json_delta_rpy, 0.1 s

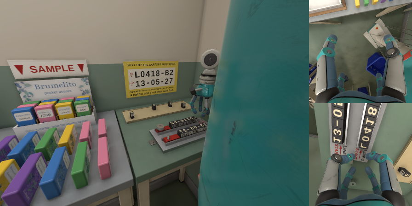R 175 -581 60, 1 1 -100, 37 -93 0, 37, tips 0 -25 123, 25 0 123, 0 26 123, -26 0 123. L 378 179 345, 0 0 -100, 0 -100 0, 126, tips 0 73 123, 73 0 123, 0 -73 123, -73 0 123. Base. Head -60 22. Camera 123 -80 284, 47 -80 -37, -86 -51 0

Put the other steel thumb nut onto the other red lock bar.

{"right": {"position": {"x": -15.9, "y": -22.8, "z": 0.2}, "rotation": {"roll": 0.0, "pitch": -0.1, "yaw": 9.5}}}
